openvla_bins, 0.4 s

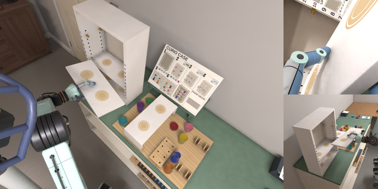R -268 -53 917, 78 -40 48, -20 56 80, 24, tips 0 -8 146, 22 14 146, -21 15 146. Base. Camera 1071, 7 -57 -82

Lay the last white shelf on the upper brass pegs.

101 84 138 103 141 55 16 128 128 128 128 128 128 128 128 128 128 128 128
